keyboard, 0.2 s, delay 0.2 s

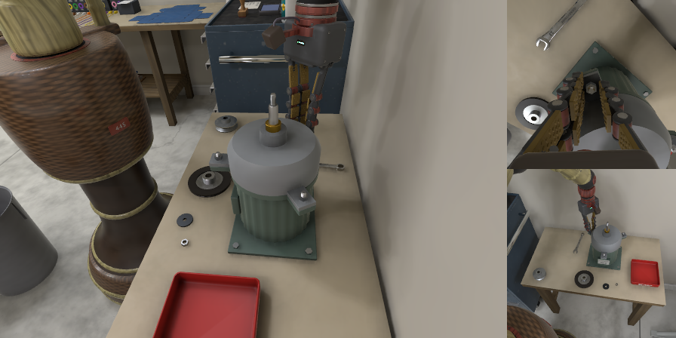R 80 290 459, -5 100 -7, 58 -3 -81, 20. Camera 1191, -4 66 75, 100 6 0

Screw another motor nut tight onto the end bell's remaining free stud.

> s1 x11
